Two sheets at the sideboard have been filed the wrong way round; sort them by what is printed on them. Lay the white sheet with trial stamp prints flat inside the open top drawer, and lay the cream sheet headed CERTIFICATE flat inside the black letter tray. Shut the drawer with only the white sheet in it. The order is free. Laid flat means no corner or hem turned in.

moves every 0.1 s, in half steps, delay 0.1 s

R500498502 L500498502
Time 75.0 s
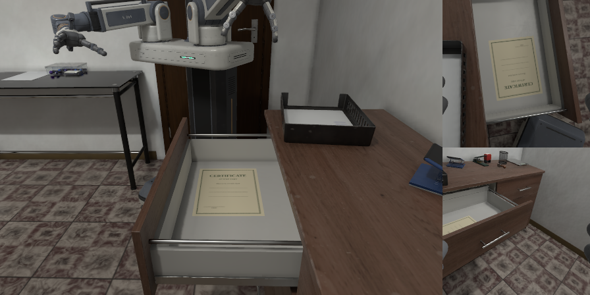C526 R380528504557528423426478437126t500425646i512574647m488574647e362509569 L520516474483592463403491522126t500575645i512426647m488426647e520470517

R500504502 L500504502
R500518502e500520500 L500518502e500520500
R500534500e500536500 L500534500e500536500
R500544500e500546500 L500544500e500546500
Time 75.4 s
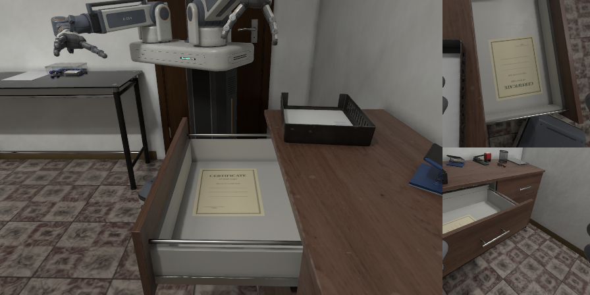C526 R380531504557528423426478437126t500425646i512574647m488574647e362510569 L520519474483592463403491522126t500575645i512426647m488426647e520471517

R500542502e500546500 L500542502e500546500
R500536502e500540500 L500536502e500540500
R500522502 L500522502
hold
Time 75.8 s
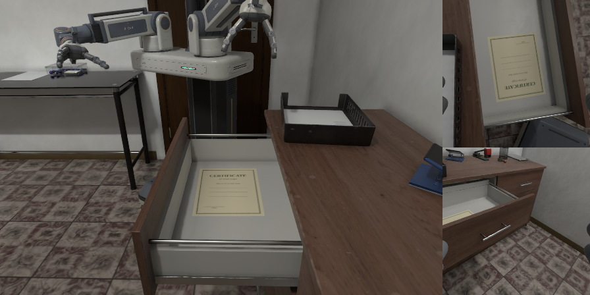C526 R380540504557528423426478437126t500425646i512574647m488574647e362520569 L520528474483592463403491522126t500575645i512426647m488426647e520481517

hold
hold
hold
L518504502
L536508503499498498500
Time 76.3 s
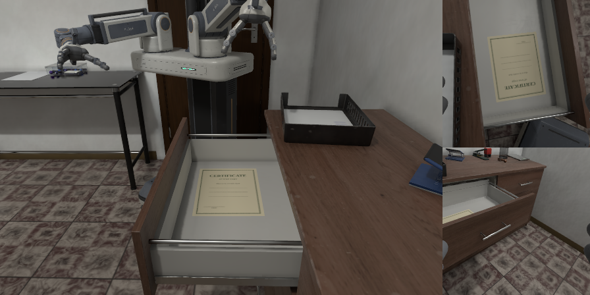C526 R380540504557528423426478437126t500425646i512574647m488574647e362521569 L520529474483592463403491522126t500575645i512426647m488426647e520482517

L561514503
L580518503499496498500
L596522503499496496500
L602524502498496493500
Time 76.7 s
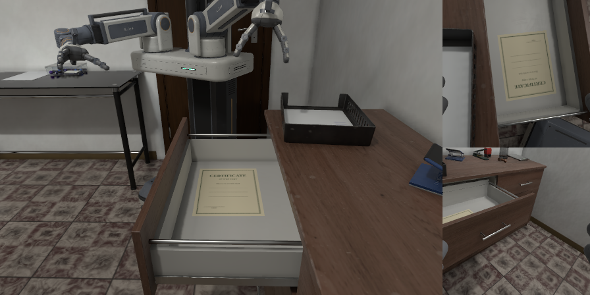C526 R380540504557528423426478437126t500425646i512574647m488574647e362521569 L532532474485591462402492520126t500575645i512426647m488426647e529484517

L602524502497496495500
L602524504499494496500
L602524504499494494500
L602524504499496494500
